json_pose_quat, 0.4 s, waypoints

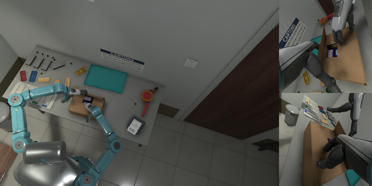R 545 67 119, 0 0 -100, 41 91 0, 47, tips 16 16 124, 21 77 125, 4 78 126. L 576 210 173, -8 7 -99, -78 62 11, 96, tips 16 37 107, 17 -133 104, 4 -130 108. Base. Camera 188 -432 1758, 39 12 -91, 47 -88 8
{"right": {"position": [0.545, 0.067, 0.119], "rotation": [0.001, 0.211, 0.977, 0.002], "gripper": 0.047, "thumb": [0.016, 0.016, 0.124], "index": [0.021, 0.077, 0.125], "middle": [0.004, 0.078, 0.126]}, "left": {"position": [0.576, 0.210, 0.173], "rotation": [0.022, 0.432, -0.900, -0.051], "gripper": 0.096, "thumb": [0.016, 0.037, 0.107], "index": [0.017, -0.133, 0.104], "middle": [0.004, -0.130, 0.108]}, "base": [0.000, 0.000, 0.000]}

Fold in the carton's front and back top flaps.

{"right": {"position": [0.545, 0.065, 0.112], "rotation": [-0.002, 0.210, 0.978, 0.000], "gripper": 0.046, "thumb": [0.014, 0.017, 0.123], "middle": [0.004, 0.079, 0.126]}, "left": {"position": [0.544, 0.200, 0.126], "rotation": [0.025, 0.424, -0.903, -0.055], "thumb": [0.016, 0.036, 0.107], "index": [0.023, -0.127, 0.109], "middle": [0.004, -0.130, 0.109]}}
